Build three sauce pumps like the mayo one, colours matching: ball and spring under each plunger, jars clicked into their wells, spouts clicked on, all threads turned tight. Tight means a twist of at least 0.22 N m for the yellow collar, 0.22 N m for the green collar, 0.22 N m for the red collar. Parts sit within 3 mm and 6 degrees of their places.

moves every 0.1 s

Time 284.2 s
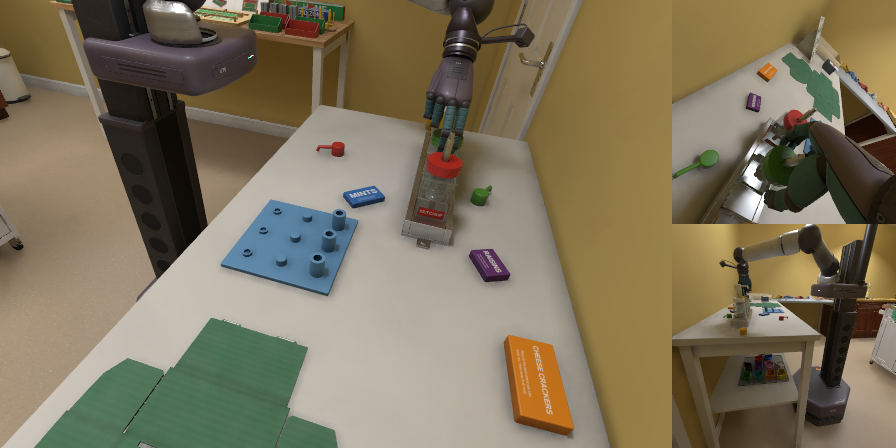C540 R560573411500600501484501401067t515505624i524588625m506587626r490541562l479539556e500507500

R498498499499440500500t500501500r500500502
R498499499499441499500r500500502
R497499499499445499500r500500502l500500501
R498498500499450499500l500500501
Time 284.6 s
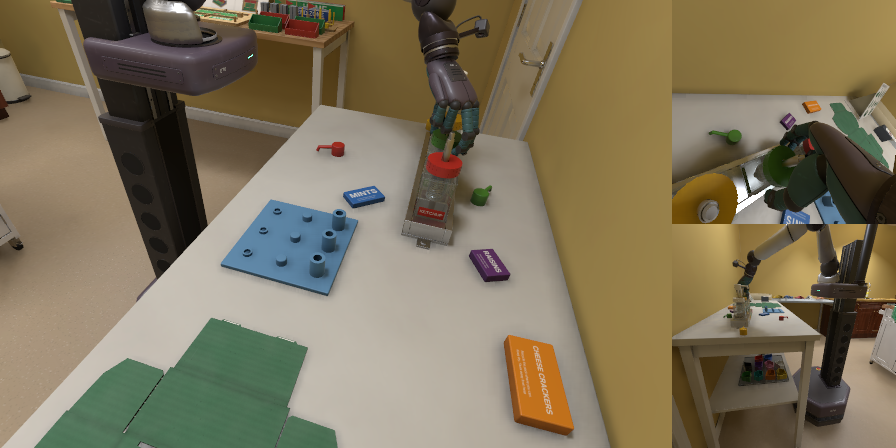C540 R560573411499600502547502412066t515506624i524588625m506587626r490541565l479539558e494484495

R498498500499454499500
R499496501499457499500e470433398
R500494500499459499500e467450397
R501494500499461498500e466466401
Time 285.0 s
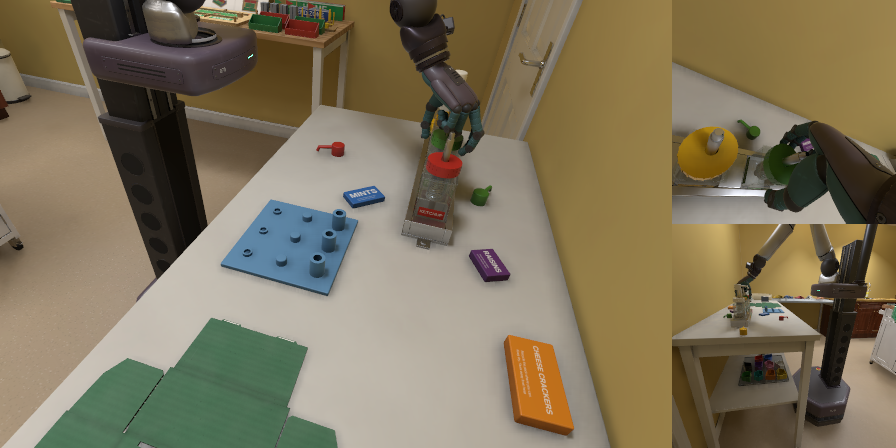C540 R560574411498600501583502445066t515506624i524588625m506587626r490541566l479539559e487460464

R501494500499459498500e467480404
R500494499500455498500e469492412
R500495499500451499500e476502425
R500496499501446499500e486511439
